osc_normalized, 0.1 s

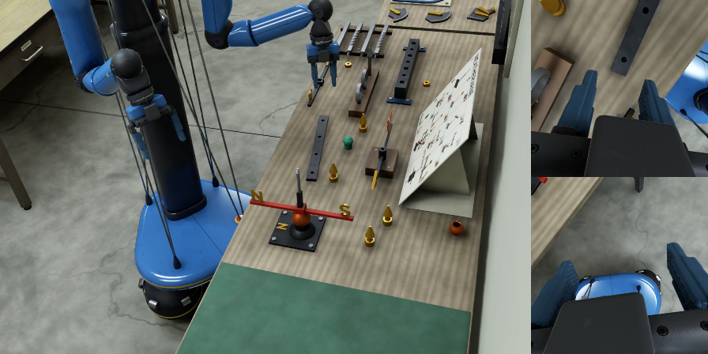R 404 -172 244, 42 6 -91, 3 -100 -5, 94. L 309 403 143, 23 -12 -97, -49 -87 0, 46. Base. Camera 1649 -531 1214, -67 34 -66, 53 85 -9

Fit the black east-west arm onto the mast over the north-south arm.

[0.000, 0.000, 0.000, 0.000, 0.000, 0.000, -1.00, -0.120, 0.085, -0.031, 0.001, -0.004, -0.091, 0.03, 0.000, 0.000, 0.000]
